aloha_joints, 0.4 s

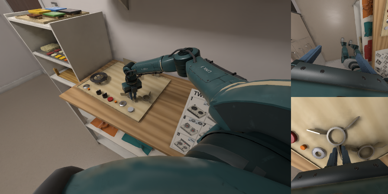R joints 81 33 -109 59 -84 66 33, 572 -271 32, 0 1 -100, -11 -99 -1, 14. L joints -4 133 35 104 139 -101 34, 328 296 493, 0 0 -100, 0 -100 0, 110. Torso joints 495. Base. Head -34 46. Camera 96 -46 564, 58 -39 -72, -56 -83 0
[-0.065, 2.316, 0.613, 1.810, 2.433, -1.770, 0.600, 1.00, 1.412, 0.568, -1.895, 1.035, -1.468, 1.144, 0.578, 0.13, 0.495, 0.000, 0.000, 0.000, -0.599, 0.797]

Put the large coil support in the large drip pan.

[-0.065, 2.316, 0.614, 1.810, 2.433, -1.770, 0.600, 1.00, 1.412, 0.568, -1.895, 1.034, -1.467, 1.144, 0.578, 0.00, 0.495, 0.000, 0.000, 0.000, -0.598, 0.797]
